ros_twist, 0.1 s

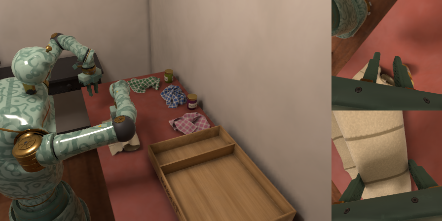R 478 3 50, 1 -1 -100, 100 1 1, 78. L 375 234 132, 0 -1 -100, 87 49 0, 26. Base. Camera 308 -1020 906, 28 75 -60, 93 -36 -1

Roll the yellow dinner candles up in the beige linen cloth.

right_twist: {linear: {x: 0.007, y: -0.018, z: 0.085}, angular: {x: 0.00, y: 0.00, z: 0.00}}
right_gripper: {position: 0.074}
left_twist: {linear: {x: 0.000, y: 0.000, z: 0.000}, angular: {x: 0.00, y: 0.00, z: 0.00}}
left_gripper: {position: 0.026}
cmd_vel: {linear: {x: 0.000, y: 0.000}, angular: {z: 0.00}}
